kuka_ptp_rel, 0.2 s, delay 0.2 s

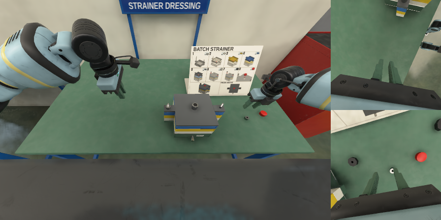R joints 107 65 -104 86 -92 69 21, 517 -462 93, 9 0 -100, 1 -100 0, 42. L joints 104 42 -74 114 83 -99 -19, 465 174 245, 15 -1 -99, -99 -1 -15, 16. Torso joints 462. Base. Head 0 54. Camera 151 0 569, 58 0 -81, 0 -100 0

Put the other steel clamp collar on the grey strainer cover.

R: PTP_REL {A1 -0.10, A2 1.16, A3 0.04, A4 0.79, A5 -0.18, A6 -0.08, A7 -0.35}
R: GRIP(42.2)
